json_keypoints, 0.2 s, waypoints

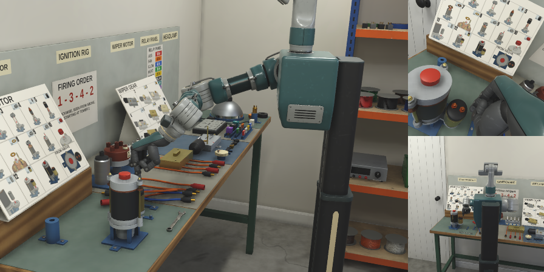R 492 251 150, 8 25 -96, 98 -19 3, 0, tips 22 45 81, 17 49 125, 6 43 75, -10 40 66, -22 39 60. Base. Camera 178 1515 656, 10 -95 -28, -99 -12 4
{"arm": {"points": [481.9, 221.0, 265.4, 481.9, 253.1, 149.4, 501.5, 249.2, 150.0], "thumb": [21.6, 44.6, 80.7], "index": [17.0, 48.9, 124.9], "middle": [6.2, 43.2, 74.8], "ring": [-10.3, 40.0, 66.3], "little": [-22.1, 38.8, 59.9]}, "base": [0.0, 0.0, 0.000]}

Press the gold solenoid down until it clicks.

{"arm": {"points": [471.5, 242.4, 266.8, 480.6, 266.3, 149.1, 500.0, 262.1, 151.5], "thumb": [21.5, 44.5, 80.6], "index": [16.8, 48.6, 125.0], "middle": [6.7, 42.9, 75.0], "ring": [-10.4, 40.0, 66.2], "little": [-22.0, 38.8, 59.5]}, "base": [0.0, 0.2, 0.000]}
